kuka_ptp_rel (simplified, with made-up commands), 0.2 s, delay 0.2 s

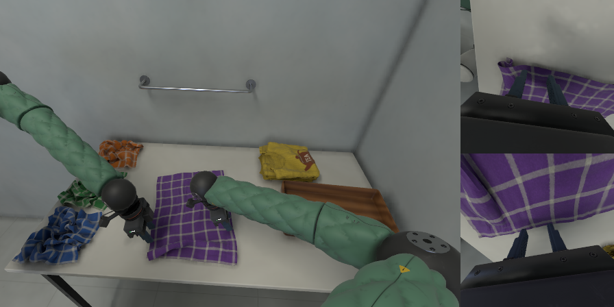R joints 80 33 -106 112 -120 89 -42, 684 -93 37, 20 -28 -94, 81 59 0, 40. L joints 91 44 -123 133 56 -58 45, 519 114 38, 12 -16 -98, 80 59 0, 41. Torso joints 708. Base. Camera 264 -315 745, 68 36 -64, 48 -88 2

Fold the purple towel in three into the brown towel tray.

R: PTP_REL {A1 -0.20, A2 -0.07, A3 -0.13, A4 -0.14, A5 -0.23, A6 -0.16, A7 0.08}
L: PTP_REL {A1 0.04, A2 -0.40, A3 -0.61, A4 -0.29, A5 -0.44, A6 0.47, A7 0.44}
